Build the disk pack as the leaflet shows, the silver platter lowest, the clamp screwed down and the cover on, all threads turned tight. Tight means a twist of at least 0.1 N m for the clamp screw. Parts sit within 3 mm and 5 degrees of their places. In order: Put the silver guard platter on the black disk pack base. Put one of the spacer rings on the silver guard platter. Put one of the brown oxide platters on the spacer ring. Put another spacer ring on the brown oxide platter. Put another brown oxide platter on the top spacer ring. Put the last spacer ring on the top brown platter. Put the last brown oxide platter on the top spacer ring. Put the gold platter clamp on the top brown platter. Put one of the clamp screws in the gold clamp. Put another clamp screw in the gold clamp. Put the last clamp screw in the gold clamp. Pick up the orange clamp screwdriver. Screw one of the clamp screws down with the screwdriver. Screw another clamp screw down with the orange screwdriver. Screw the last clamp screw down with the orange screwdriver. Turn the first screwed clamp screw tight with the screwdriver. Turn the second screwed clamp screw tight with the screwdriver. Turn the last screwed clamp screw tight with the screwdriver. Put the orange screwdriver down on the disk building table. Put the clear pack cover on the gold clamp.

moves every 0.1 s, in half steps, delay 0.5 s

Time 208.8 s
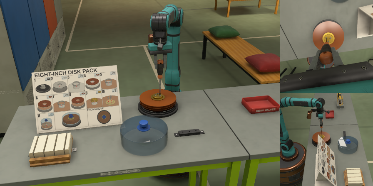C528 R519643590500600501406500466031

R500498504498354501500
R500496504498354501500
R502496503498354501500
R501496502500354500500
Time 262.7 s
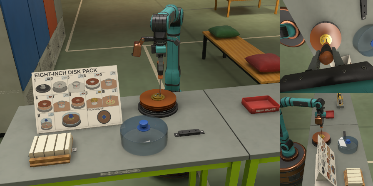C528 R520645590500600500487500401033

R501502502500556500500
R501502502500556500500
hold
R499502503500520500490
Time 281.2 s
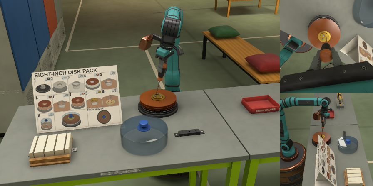C528 R521645585482597513446502416029

hold
hold
R498498501
hold
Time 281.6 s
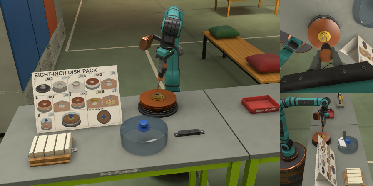C528 R521645585482597513446501416029

hold
R494498506496500498500
R488498511493500492500
R481496515489500488500
R477496520487500485500
R472496520487500482500
R472498520487500482500
R474498519488500484500
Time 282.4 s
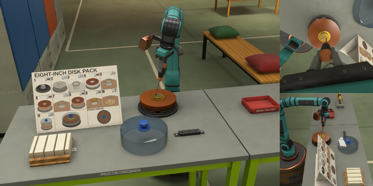C528 R520645585483598513446502416029

R478498517491500489500
R486500512494500494500
hold
hold
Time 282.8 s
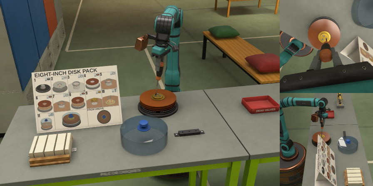C528 R517644588493600505446501416029

hold
R497494502500478500500
R496490500501458497500
R500488500501442497500
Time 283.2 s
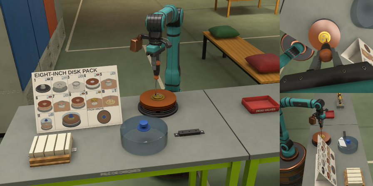C528 R514644590501600500446500416029

R507488501500440500500
R516492500500440500500
R522496502500440500500
R526498501500440500500
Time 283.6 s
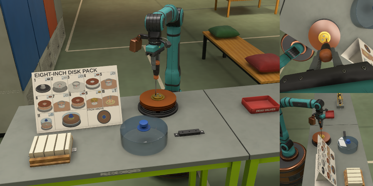C528 R513644590502600500450500413029

R526498501500440500500
R522496502499442498500
R517498502499442498500
R512504500499450498500
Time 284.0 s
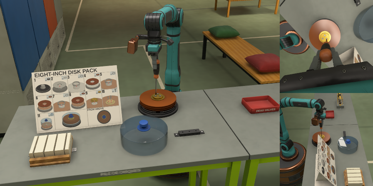C528 R515643590502600501486501401029

R507512501500460500500
R503512501500480500500
R499506503500498500500
R499504503498514501500
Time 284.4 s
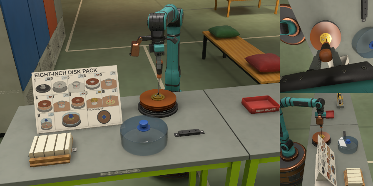C528 R518643590502600502520501402029

R499504503500522500500
R501504502500526500500
R500504500500526500500
hold
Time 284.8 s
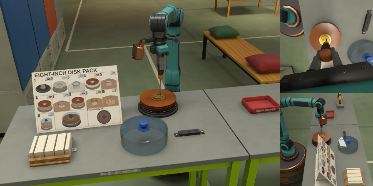C528 R519644590502600502536501407029

hold
R499504503
hold
hold
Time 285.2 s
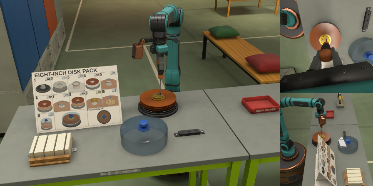C528 R519644590502600502526501403029

R499504503500530500500
R499504503500552500500
R499504503500552500500
hold
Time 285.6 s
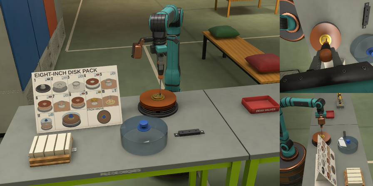C528 R519644590502600502521501402029

hold
hold
hold
R501504502500530500500
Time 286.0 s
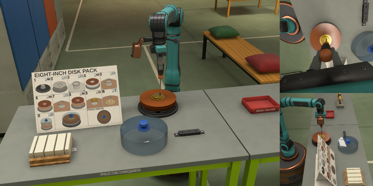C528 R519644590503600501501501400029

R501504502500552500500
R501504502500552500500
hold
hold
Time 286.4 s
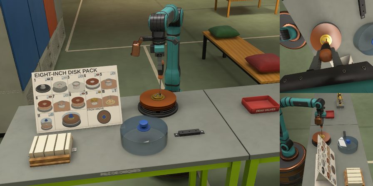C528 R519644590503600501496501400029

hold
R501504502500502500500
hold
hold
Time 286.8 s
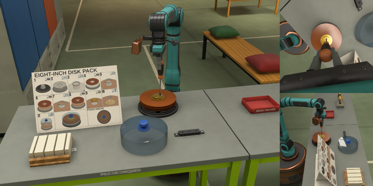C528 R519644590503600500473501404029

R499504503500528500500
R499504503500550500500
R499504503500552500500
hold
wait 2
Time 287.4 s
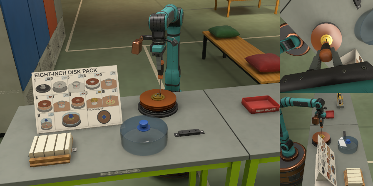C528 R519644590503600500470501405029

hold
R501504502500528500500
R501504502500552500500
R502504503500552500500
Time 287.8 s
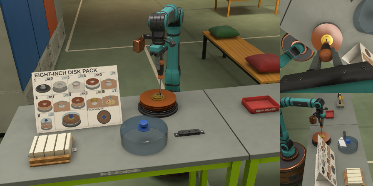C528 R519644590503600499450501414029

hold
hold
hold
hold
R499504503502528499500
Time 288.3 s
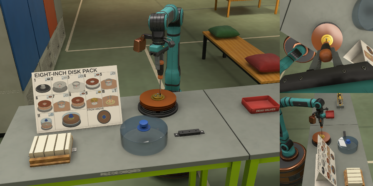C528 R519644590503600499437501423029

R499504503502552499500
R499504503500552500500
hold
hold
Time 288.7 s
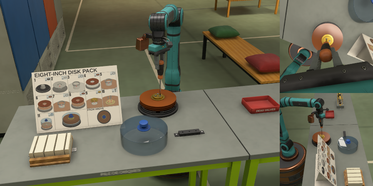C528 R519644590502600498430501428029

hold
hold
R501502502500530500500
R502502503500552500500
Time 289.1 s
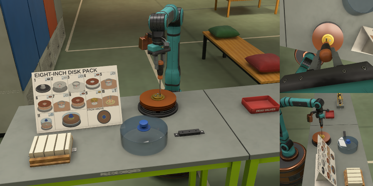C528 R519644591502600498415501447029

R502502503500552500500
hold
hold
R500502500502508499500
hold
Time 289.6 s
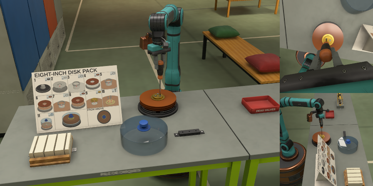C528 R519644591502600498410501457029

hold
hold
R499502503500532500500
R500502504500556500500
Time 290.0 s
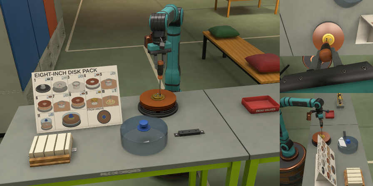C528 R519644591502600497405501468028

R500502504500556500500
hold
hold
hold
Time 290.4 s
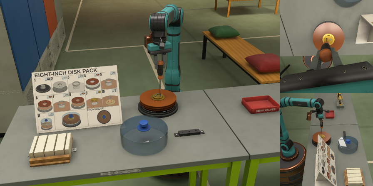C528 R519644590502600498405501468028

hold
R499496503500488500500
R498490504499464498500
R494488501499426498500
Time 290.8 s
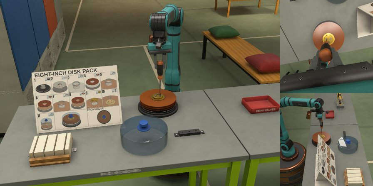C528 R519644591501600497401501490030

R489486501498392501500
R484492500498372501500
R481496499498364501500
R477496499500364500500
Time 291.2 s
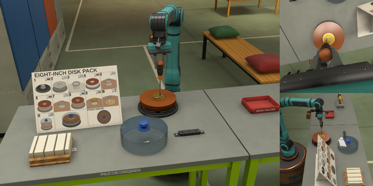C528 R519644591502600497401501484029

R476496498500362500500
R478496498498360501500
R486498499498358501500
R493498499498356501500
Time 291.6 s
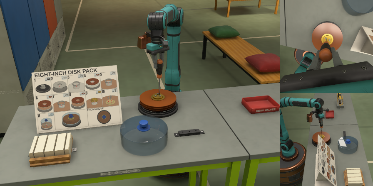C528 R517643591503600499431501428029

R499498498500356500500
R502498499500356500500
R504498500500356500500
R505502501498370501500
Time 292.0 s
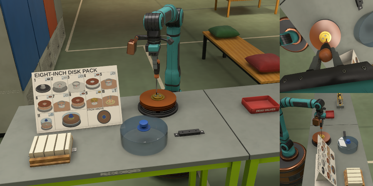C528 R513643590504600501503501400029

R504510502497392499500
R504512502499430498500
R501508502500470500500
R500504500500500500500
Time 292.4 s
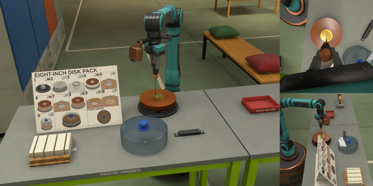C528 R513643589501600504574502433029

R500504500500518500500
R498504501499524498500
R498504501497526499500
R498504501498520501500
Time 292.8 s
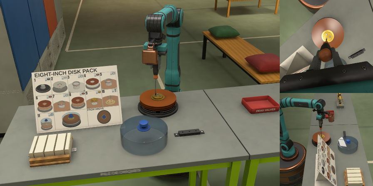C528 R513644590500600504597501476029

hold
R501504502500506500500
hold
hold
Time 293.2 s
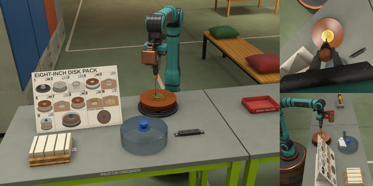C528 R513644590500600504594501466029

R499504503500528500500
R498504501500552500500
R498504501500552500500
hold
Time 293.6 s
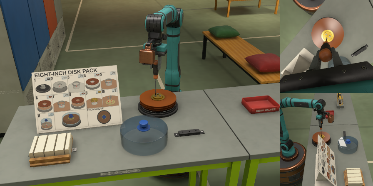C528 R513644590500600504592501462029

hold
hold
hold
R501504502500530500500
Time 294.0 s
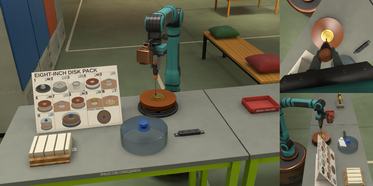C528 R513644590501600503583501444029

R499504503500552500500
R499504503500552500500
hold
hold
hold
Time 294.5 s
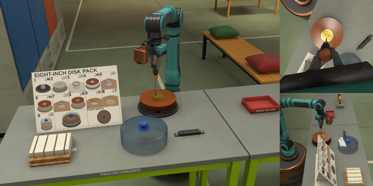C528 R513644589501600503579501439029

R501502502500502500500
hold
R501502502500516500500
R499502503500542500500
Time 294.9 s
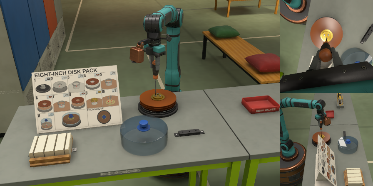C528 R513644590502600503564501423029

R499502503500552500500
R499502503500542500500
hold
hold
hold
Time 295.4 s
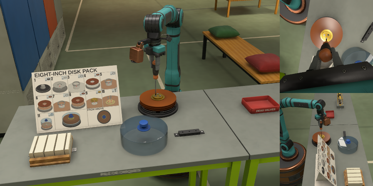C528 R513644590502600503558501418029

hold
R501494502499486498505
R498486501499470498500
R498474501498468497500
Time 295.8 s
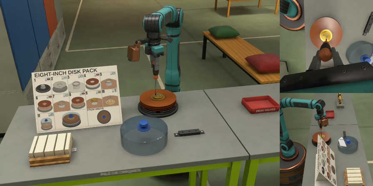C528 R512644590502600503546501411031

R503462498499476498500
R522458485501480497500
R547460469503476498500
R578476446505466497500
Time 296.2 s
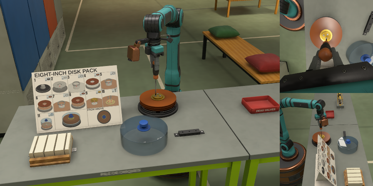C528 R512644590502600503550501414031

R603494430508456498500
R619510418507450496500
R626520414507448496500
R628528413506446494500
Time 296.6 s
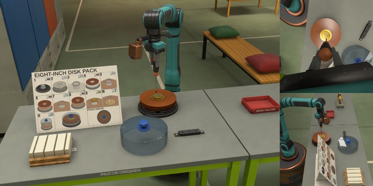C528 R515638588503600503562501422031

R628532413506446494500
R629534415506446494500
R629534415505448497500
R630538417505448497500
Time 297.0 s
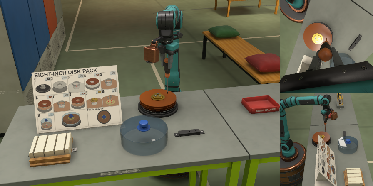C528 R534639573503600509583503444031

R630540417505448497500
R626544419504448495500
R624546422504450495500
R610550430504454495500
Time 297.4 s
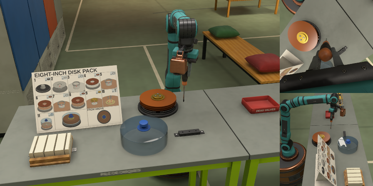C528 R555645559501599513596503471031

R594550442504462495500
R568548459502472496500
R544542472501482497500
R524536482
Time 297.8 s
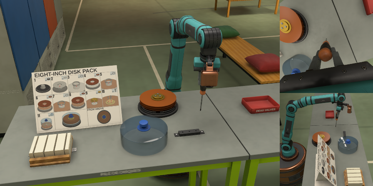C528 R573651547499599516600502497031

R511530480
R508528461
R508524442500498500500
R511526427
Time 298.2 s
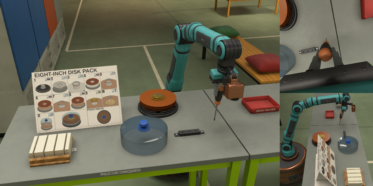C528 R586660538497598517599500515031

R514534420
R514542423
R511548427500500500505
R510550432
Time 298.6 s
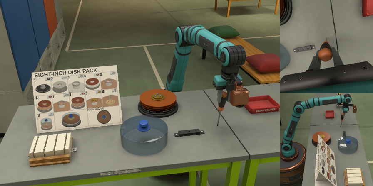C528 R588664533497598517599500517031

R511556434497500499505
R509560439
R510564446
R509570451
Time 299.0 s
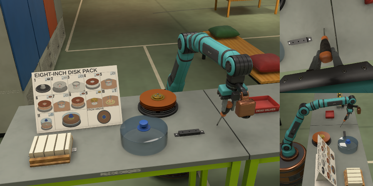C528 R591671519497598518598500518029

R507574457
R506574462
R504570470
R502564478
